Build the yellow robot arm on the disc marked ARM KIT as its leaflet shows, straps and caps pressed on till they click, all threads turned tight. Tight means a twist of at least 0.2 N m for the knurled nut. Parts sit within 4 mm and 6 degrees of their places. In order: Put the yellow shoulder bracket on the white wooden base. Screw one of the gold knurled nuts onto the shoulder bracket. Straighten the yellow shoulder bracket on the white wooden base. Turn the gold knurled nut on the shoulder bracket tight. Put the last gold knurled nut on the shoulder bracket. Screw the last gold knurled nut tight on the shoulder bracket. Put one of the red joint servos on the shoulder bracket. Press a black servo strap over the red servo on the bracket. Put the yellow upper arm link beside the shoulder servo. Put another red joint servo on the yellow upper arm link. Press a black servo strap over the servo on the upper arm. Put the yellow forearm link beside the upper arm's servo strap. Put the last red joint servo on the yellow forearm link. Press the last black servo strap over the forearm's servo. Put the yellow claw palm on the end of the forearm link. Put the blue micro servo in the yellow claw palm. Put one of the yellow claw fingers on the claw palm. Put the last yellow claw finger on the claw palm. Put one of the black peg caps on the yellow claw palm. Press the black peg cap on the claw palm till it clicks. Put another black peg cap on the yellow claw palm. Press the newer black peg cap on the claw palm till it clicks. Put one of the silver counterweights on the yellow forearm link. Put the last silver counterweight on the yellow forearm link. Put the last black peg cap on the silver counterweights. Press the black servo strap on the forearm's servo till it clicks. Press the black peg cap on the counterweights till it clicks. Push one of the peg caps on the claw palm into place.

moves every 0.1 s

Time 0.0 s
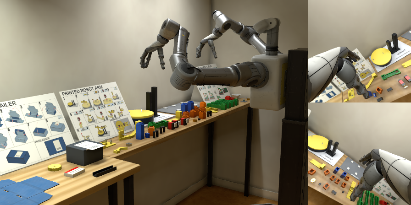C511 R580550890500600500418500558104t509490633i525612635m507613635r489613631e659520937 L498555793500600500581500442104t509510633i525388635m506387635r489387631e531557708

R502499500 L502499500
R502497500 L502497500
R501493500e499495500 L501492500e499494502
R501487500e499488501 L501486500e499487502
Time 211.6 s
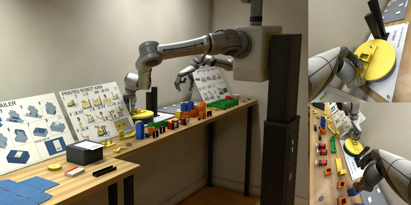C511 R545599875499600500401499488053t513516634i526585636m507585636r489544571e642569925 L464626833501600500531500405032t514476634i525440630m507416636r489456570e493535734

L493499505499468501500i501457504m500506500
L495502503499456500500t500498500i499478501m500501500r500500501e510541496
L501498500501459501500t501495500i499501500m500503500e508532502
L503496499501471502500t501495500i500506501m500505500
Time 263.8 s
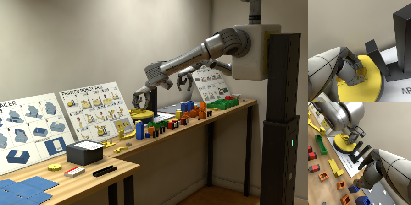C511 R544599875500600500401500515020t514525634i517576635m507547580r489543571e640576919 L478625857500600502596500473022t515469633i525431635m507430635r489456564e502562760

L502500499499486501500t501485496i500506498m500506497r500499502
L501499499499508500500t501486496i499506498m500507497r500500497
L501500498499529500500t501487497m500507498r500500497
L501500498499546500500t500488497r500500497e487481469
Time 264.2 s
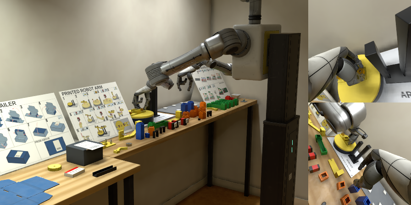C511 R544600875500600500401500515020t514525634i517576635m507547580r489543571e640576919 L478625857500600501594501467018t516466633i525433634m507431634r489456566e501561759

L501500498499555500500t500487497r500499497
L500500498500558500500t500487496r500499497e485464476
L500499498501551499500t500487496r500499497
L500499498501539499500t500487496
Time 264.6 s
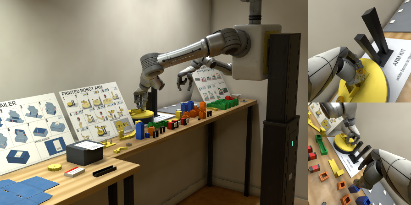C511 R544599875500600500401500515020t514525634i517576635m507547580r489543571e640576919 L479625857499600500542500409018t516466633i525433634m507431635r489455562e495547750

L500500499501530499500t500487496m499507497r500499499
L500499499500527499500t500487496
L500499499500525499500t500491497i500503499m500505498
L499499500500523500500t500498500i500501500m501501500e499472528
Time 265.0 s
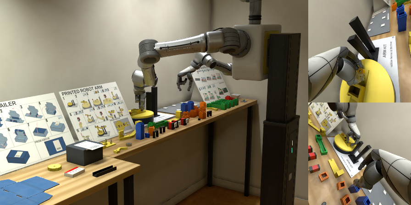C511 R544599875500600500401500515020t514525634i517576635m507547580r489543571e640576919 L479626856500600500501500400018t516466633i525433634m506431634r489454561e492531756

L499499500500517500500t500501500i500499500m501500500r500501500
L500499500500501500500m500499500
L500499499500487500500e500496499
L503499500500479499500e501524482
